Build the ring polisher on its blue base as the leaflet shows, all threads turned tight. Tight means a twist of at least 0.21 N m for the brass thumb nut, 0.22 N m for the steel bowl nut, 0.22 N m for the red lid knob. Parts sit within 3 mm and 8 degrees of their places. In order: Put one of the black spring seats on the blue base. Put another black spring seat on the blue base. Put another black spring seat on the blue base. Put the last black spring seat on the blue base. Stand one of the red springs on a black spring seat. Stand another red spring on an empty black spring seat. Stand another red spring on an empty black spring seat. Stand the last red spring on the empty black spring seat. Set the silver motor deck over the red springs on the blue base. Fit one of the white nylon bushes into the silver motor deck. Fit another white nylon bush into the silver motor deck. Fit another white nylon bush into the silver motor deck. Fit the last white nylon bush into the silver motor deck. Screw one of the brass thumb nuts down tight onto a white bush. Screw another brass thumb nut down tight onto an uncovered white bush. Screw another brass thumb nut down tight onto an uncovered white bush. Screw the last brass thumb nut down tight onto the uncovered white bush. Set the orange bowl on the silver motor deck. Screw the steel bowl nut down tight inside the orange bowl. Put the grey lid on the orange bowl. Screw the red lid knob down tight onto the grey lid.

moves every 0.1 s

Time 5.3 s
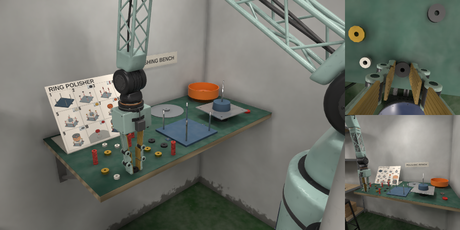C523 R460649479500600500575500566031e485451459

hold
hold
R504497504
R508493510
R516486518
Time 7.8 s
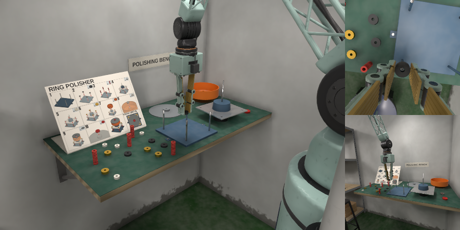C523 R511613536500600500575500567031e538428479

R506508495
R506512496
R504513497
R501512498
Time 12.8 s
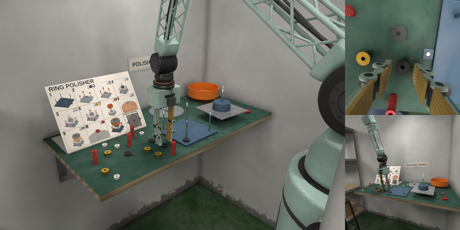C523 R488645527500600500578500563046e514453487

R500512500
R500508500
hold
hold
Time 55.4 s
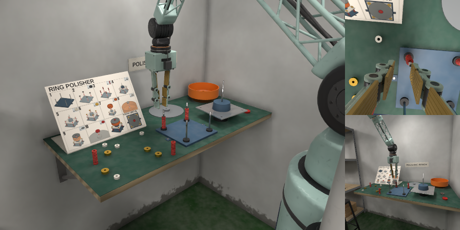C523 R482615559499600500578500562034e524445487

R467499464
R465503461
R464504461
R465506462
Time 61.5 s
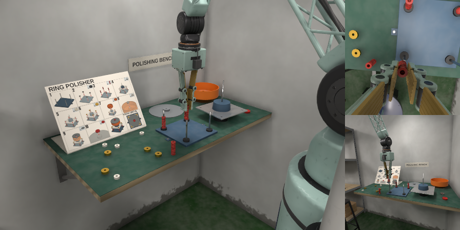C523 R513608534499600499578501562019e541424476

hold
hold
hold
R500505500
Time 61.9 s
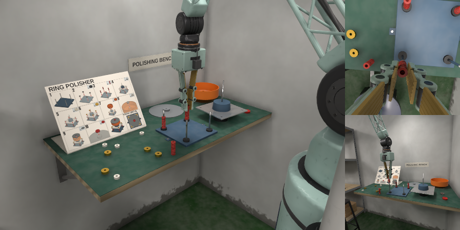C523 R513608534500600500578500562019e541425476

R500509500
R500510500
R500510499
R500516500
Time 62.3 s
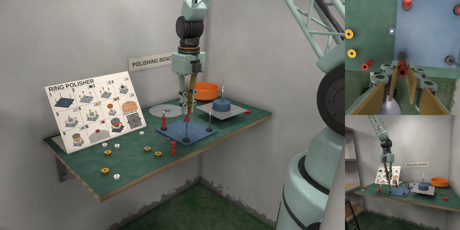C523 R513612534500600500578500562019e540427478

R500525500
R500532500
R500535500
R500532500
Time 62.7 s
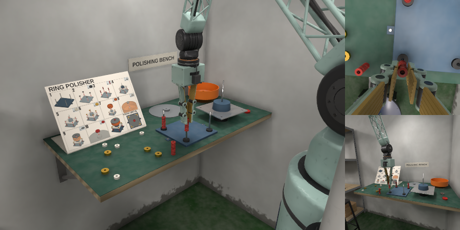C523 R513626534500600499578500562019e536436486

R500527500
R500518500
R500510500
R500504500
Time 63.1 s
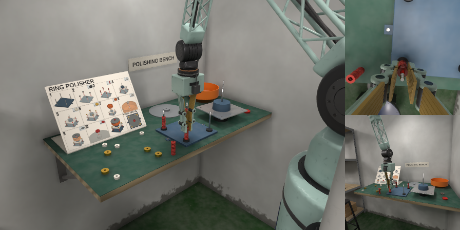C523 R513634534500600500578500562019e534442490

R500501500500499500515
R500500500
R500500500500500500500
hold
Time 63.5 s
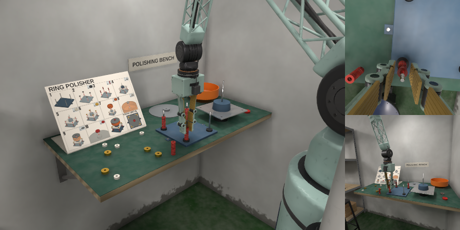C523 R513635534500600500578500563034e534443490

hold
hold
R500494500
R500487500
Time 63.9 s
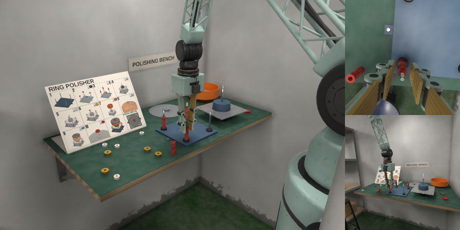C523 R513633534500600500578500563034e534442490

R500475500
R500467499
R499465498
R496471494
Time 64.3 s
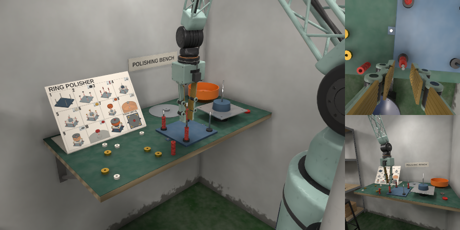C523 R513619534500600501578500563034e538432483

R489486484499501500500
R483500472499502500500
R478512463500502499500
R476518460500502500500
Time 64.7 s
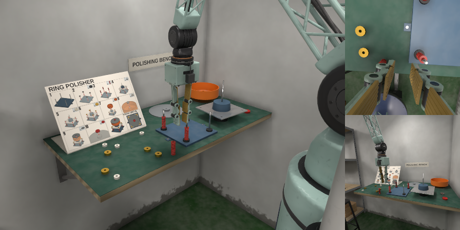C523 R505620521500600501580499560034e532429476

R479523465499502500500
R484524473499502500500
R489520482
R494513490
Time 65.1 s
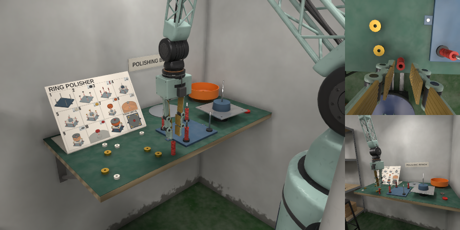C523 R498629510501600501581499559034e521434475

R499506497
R499502499
hold
hold
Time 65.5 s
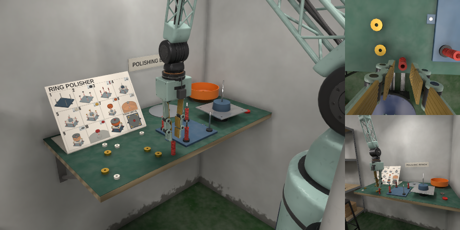C523 R498630510500600500581500559034e521435476

R500505501
R500510500
R500517500
R501520500
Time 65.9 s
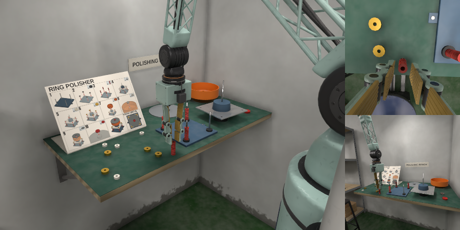C523 R498636510500600500581500559034e519438478

R500517500
R500511500
hold
hold
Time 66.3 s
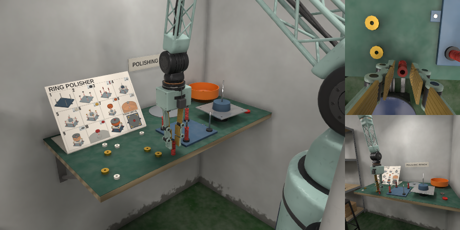C523 R498640510500600500581500559034e517442481

hold
R500500500500501500474
hold
hold
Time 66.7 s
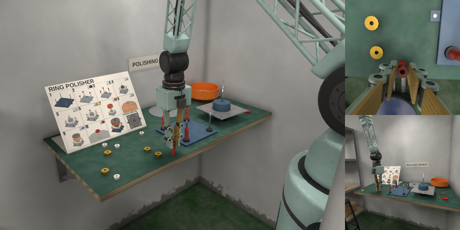C523 R498640510500600500582500558020e517442481

hold
hold
hold
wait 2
R501494502
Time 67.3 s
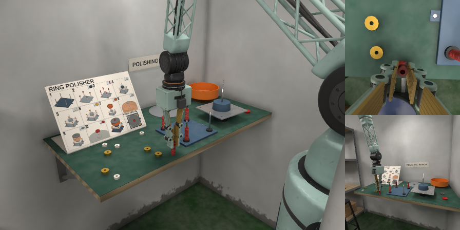C523 R498640510500600500582500558019e517442481

R503487504500499501500
R507475508
R512466513
R516458518
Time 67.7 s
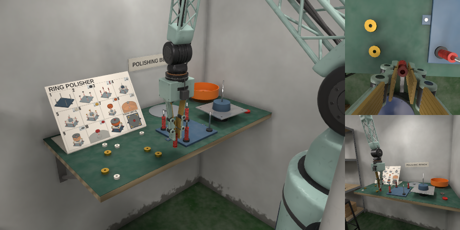C523 R501630513499600500581501559019e524435478

R520456522
R523459527
R527463530
R529470534
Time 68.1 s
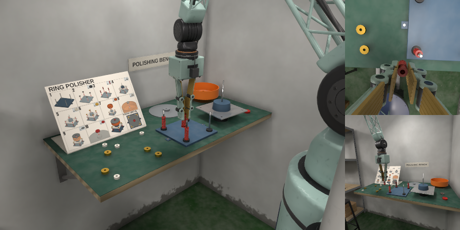C523 R511611525498600500581501559019e538424474

R532476537
R534484539
R536490540
R536498541
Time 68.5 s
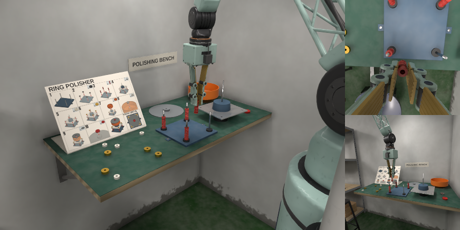C523 R526603541498600499581502559019e551422478

R535504541
R532509538
R528511532
R520511522
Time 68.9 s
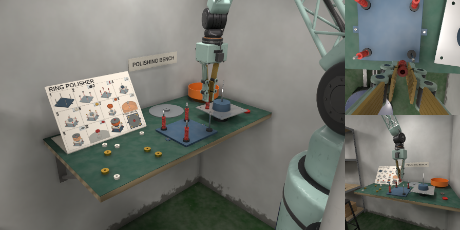C523 R540606557498600498581502559019e560429487

R512508512502499499500
R504504505
hold
hold
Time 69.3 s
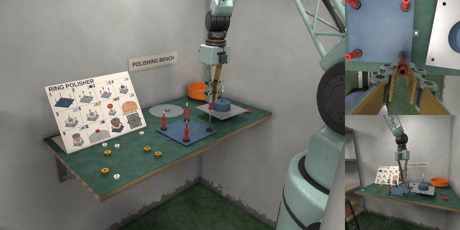C523 R543608561499600500580501559019e561431490

R500500500500500499500
hold
hold
R500504500
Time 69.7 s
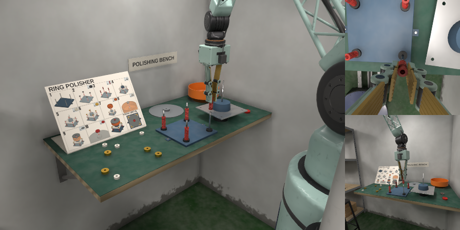C523 R543608561500600500580500559019e561431490

R500508500
R500511501
R500511500
R500517500
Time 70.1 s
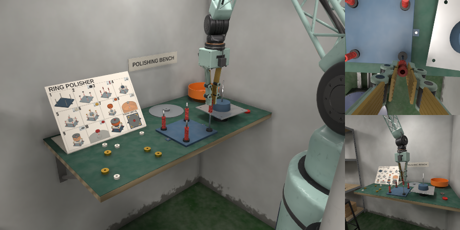C523 R543612561500600500580500559019e560434492

R500525500
R500532500
R500535499
R500532500
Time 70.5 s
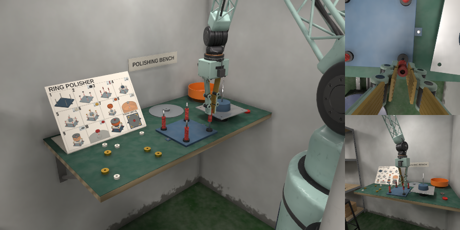C523 R543625561500600499580500559019e559442499

R500527500
R500518500
R500511500
R500504500
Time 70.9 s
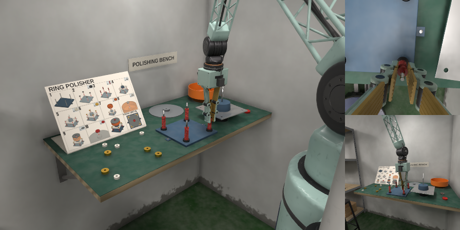C523 R543634561500600500580500559019e558448503

R500501500500500500515
hold
hold
hold
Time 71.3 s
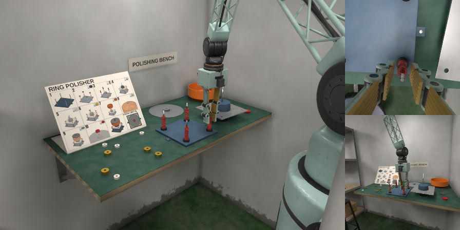C523 R543635561500600500580500559034e558448503

hold
hold
R500494500
R500486500
R500474499
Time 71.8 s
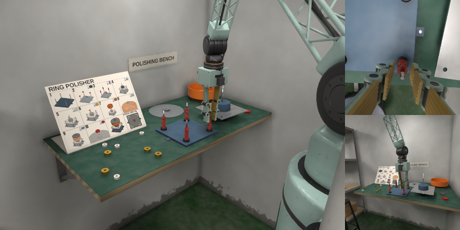C523 R543632561500600500580500559034e558446502

R501465500500500500540
R501463501500500501540
R503467505500500502540
R509470515501500504540
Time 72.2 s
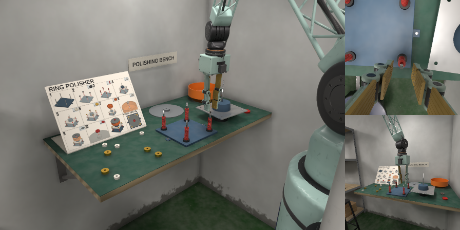C523 R544617562498600501580501559047e561436494

R515471526501500506540
R520472536501500507540
R522475541502501508540
R524478543503501508540
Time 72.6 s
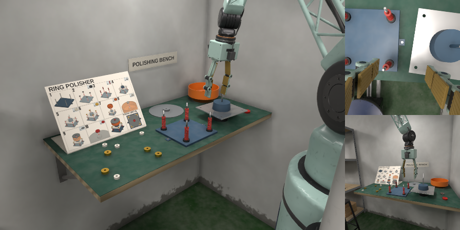C523 R552604576489599503580507559104e572433494

R525480544503501508540
R525483545503501508540
R525486545504501508535
R524491542504501508500
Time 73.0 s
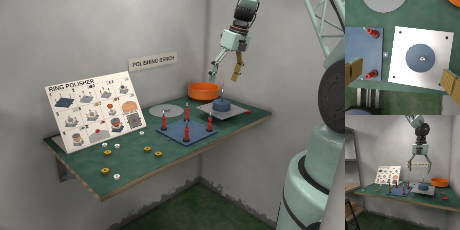C523 R563596595478597506580514559162e585438499

R520497537504501507500
R514502527503501505500
R508504516503501503500
R504503508
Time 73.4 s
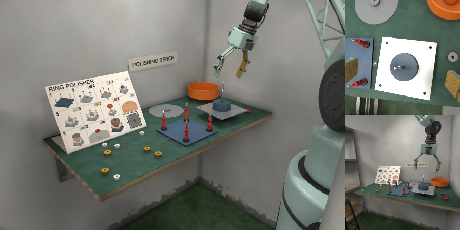C523 R570596607470595509579519558168e592445504

hold
hold
hold
hold
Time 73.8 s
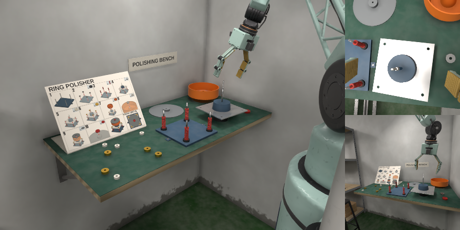C523 R570596608470595511579518558168e593445504

hold
R500500499
hold
hold
hold
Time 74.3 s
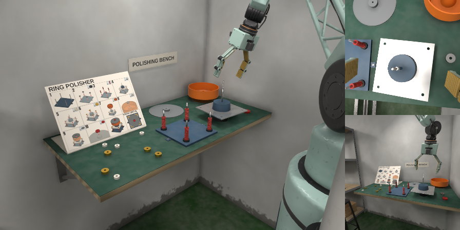C523 R570596607470595511579518558168e593444504

R500507500
R500515500
R500527500
R500535500
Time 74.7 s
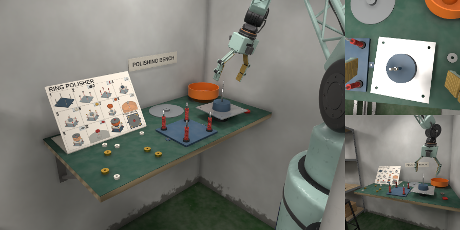C523 R570602607470595510579518558168e593448507

R500540500
R500541500
R500539500
R500538500
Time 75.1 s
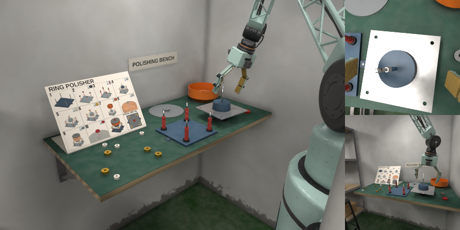C523 R570620607470595510579519558168e593458513

R500537500
R500535500
R500528500
R500520500
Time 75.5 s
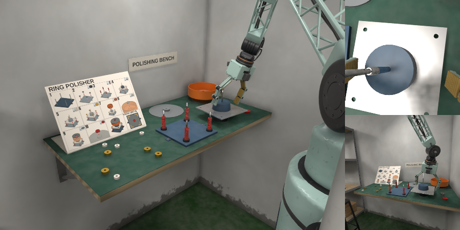C523 R570635607470595510579519558168e593468519

R500513500
R500510500
R500506500
hold
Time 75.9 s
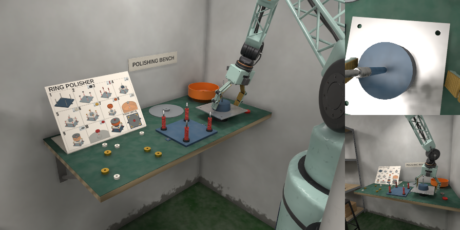C523 R570640607470595511579518558168e593471520

hold
R500500500500500500462
R500500500
hold
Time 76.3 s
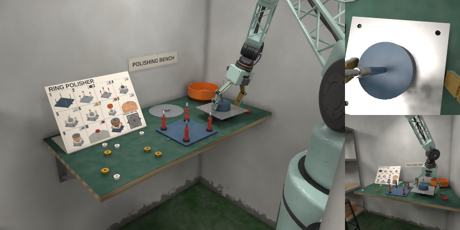C523 R570640607470595511579518558161e593471520

hold
hold
hold
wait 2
R499497499
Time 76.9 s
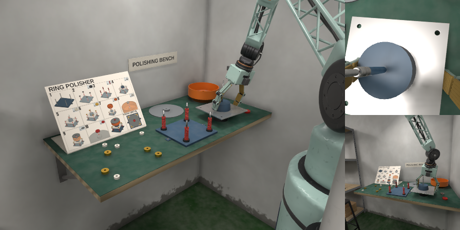C523 R570640607470595511579518558149e593471520

R499492499
R498484498
R495474496499499501500
R490464492
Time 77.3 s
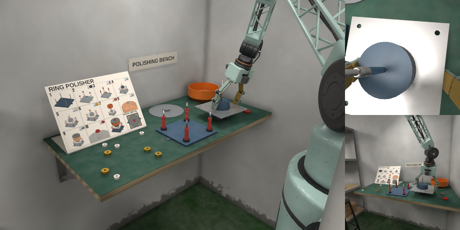C523 R569636606471595511579517559149e591467518

R486457486499499502500
R477459479500498501500
R470464473499497501500
R464474470
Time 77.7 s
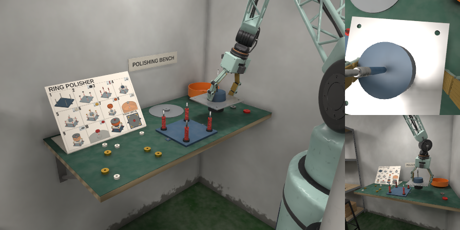C523 R559621598472595512578516561149e585452510

R462478468497498502500
R461483467497497502500
R461487467498497502500
R461492466
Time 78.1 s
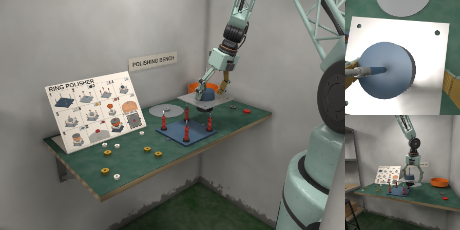C523 R542616584472595511576516563149e574443502

R463494467498498502500
R466497470497497502500
R470500474
R476502479497498503500
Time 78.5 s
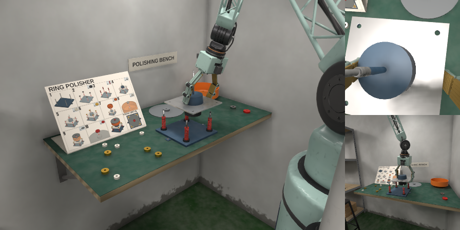C523 R526617571472595510575516564149e564439497

R482502484
R490501490498499502500
R495499494
R498496498
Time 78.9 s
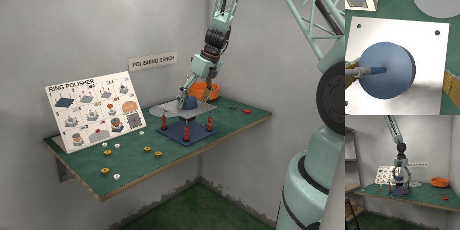C523 R520620566471595508574517565149e560440497

hold
hold
hold
R501494499499500502500
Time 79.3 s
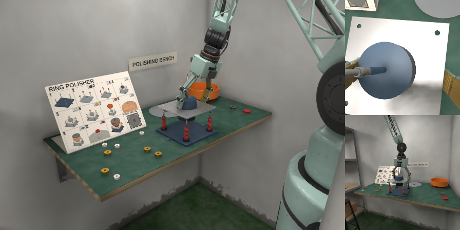C523 R520620566471595508574517565149e560440497

R501495499
R502497499499499502500
R502500499499499503500
R502502499
